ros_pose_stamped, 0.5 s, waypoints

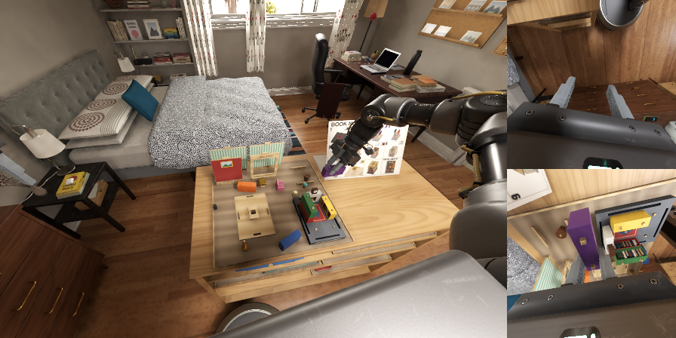R 534 -467 179, 3 34 -94, -100 5 -1, 25. L 420 360 462, 0 0 -100, -90 44 0, 59. Base. Head -15 47. Camera 127 -21 719, 66 -18 -73, -26 -96 0
right_pose: {position: {x: 0.5339, y: -0.4672, z: 0.1793}, orientation: {x: -0.678, y: 0.714, z: 0.116, w: 0.131}}
right_gripper: {position: 0.0250}
left_pose: {position: {x: 0.4196, y: 0.3603, z: 0.4619}, orientation: {x: 0.531, y: -0.847, z: 0.001, w: 0.001}}
left_gripper: {position: 0.0591}
base: {forward: 0.0000, left: 0.0000, turn_left: 0.000}
head: {pan: -0.266, tilt: 0.812}

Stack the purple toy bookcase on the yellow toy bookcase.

right_pose: {position: {x: 0.4682, y: -0.4498, z: 0.1636}, orientation: {x: -0.908, y: 0.383, z: 0.157, w: 0.071}}
right_gripper: {position: 0.0001}
left_pose: {position: {x: 0.4200, y: 0.3604, z: 0.4626}, orientation: {x: 0.531, y: -0.847, z: 0.000, w: -0.003}}
base: {forward: 0.0008, left: 0.0000, turn_left: 0.000}
